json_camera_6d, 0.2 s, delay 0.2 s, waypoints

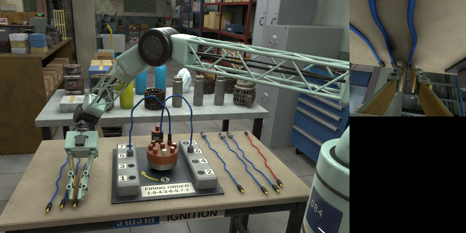R -347 275 1017, 7 82 -56, 99 -1 11, 14. Base. Camera 655, 3 -94 -35
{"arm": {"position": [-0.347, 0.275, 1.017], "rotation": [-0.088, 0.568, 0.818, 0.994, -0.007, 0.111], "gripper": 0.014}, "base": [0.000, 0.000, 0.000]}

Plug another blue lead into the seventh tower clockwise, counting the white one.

{"arm": {"position": [-0.346, 0.238, 1.004], "rotation": [-0.089, 0.564, 0.821, 0.994, -0.004, 0.110], "gripper": 0.000}, "base": [0.001, 0.000, 0.000]}
